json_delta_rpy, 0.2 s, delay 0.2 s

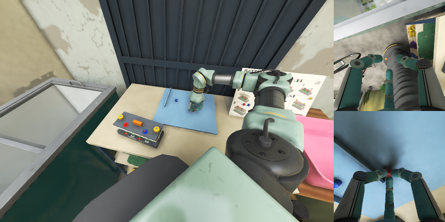R 396 -512 851, -1 0 -100, -83 55 1, 9, tips 0 -14 143, 10 6 143, -10 6 143. L 387 325 1065, -1 0 -100, 79 -61 0, 37, tips 0 27 146, 23 -13 146, -23 -13 146. Base. Head -37 47. Camera 88 -49 1394, 54 -41 -73, -60 -80 0

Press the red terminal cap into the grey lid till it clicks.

{"right": {"position": {"x": 8.4, "y": 35.6, "z": 23.3}, "grip": 0.00, "thumb": {"thumb_x": 0.0, "thumb_y": 1.9, "thumb_z": -1.0}, "index": {"index_x": -2.4, "index_y": -2.0, "index_z": -1.9}, "middle": {"middle_x": 2.5, "middle_y": -1.8, "middle_z": -1.9}}, "left": {"position": {"x": 0.2, "y": -0.5, "z": 0.1}}}
